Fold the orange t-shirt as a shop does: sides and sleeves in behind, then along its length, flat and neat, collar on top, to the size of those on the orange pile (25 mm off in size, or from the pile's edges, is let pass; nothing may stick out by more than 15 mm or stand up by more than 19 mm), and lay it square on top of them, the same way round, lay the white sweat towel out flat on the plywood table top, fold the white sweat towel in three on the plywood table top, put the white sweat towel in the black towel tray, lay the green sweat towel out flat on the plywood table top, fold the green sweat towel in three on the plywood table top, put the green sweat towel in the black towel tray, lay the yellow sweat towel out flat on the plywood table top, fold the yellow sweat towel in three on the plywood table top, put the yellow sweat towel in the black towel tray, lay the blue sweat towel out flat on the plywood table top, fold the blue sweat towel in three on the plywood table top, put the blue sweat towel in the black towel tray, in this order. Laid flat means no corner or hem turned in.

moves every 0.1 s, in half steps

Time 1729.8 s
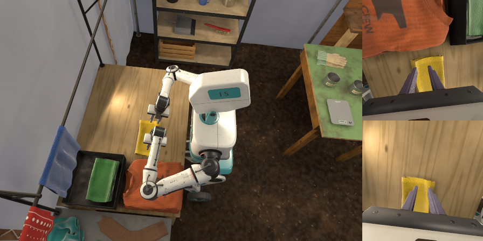C563 R475860426479598501598521493035e504818495 L473860378479598502402479507036e480801302

hold
hold
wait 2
R498500501
hold
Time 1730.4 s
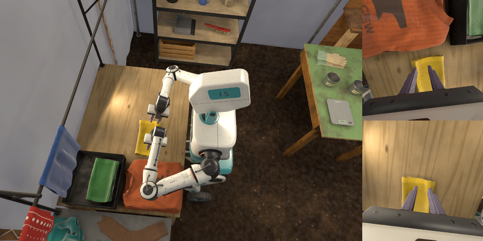C563 R475860426479598501598521493035e504818495 L473860378479598502402479507036e480801302

hold
hold
R498500501 L496500501 B499500501
R494500502 L491500504 B497500503
R489500504500502500500 L487498505 B494500506
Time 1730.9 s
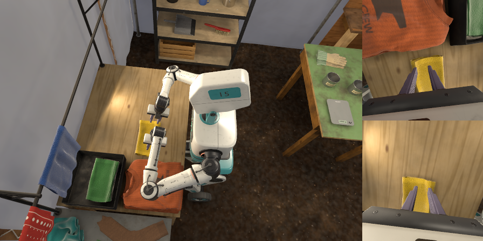C563 R475860426479598501598521493035e504818494 L473860378479598501402479507036e481801302

R483500507 L483498507500502500500 B491500510
R480500508500502500500 L478500509 B489500513
R478500511500504500500 L472500511500504500500 B487500514
R477500513500504500500 L468500513500504500500 B486500515
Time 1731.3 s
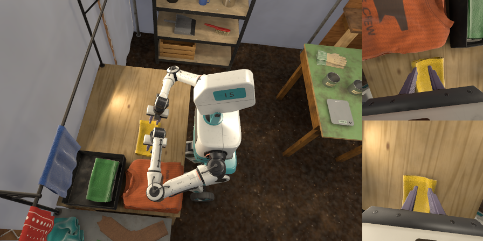C563 R474860424479598501598521495035e505817493 L473860376480598501402480505036e488800301

R478500515500504500500 L472500516500504500500 B486500515
R481500516500506500500 L473500518500506500500 B487500514
R483500518 L474500517501506502500 B488499513
R488500518501504502500 L479500517501504502500 B490499511
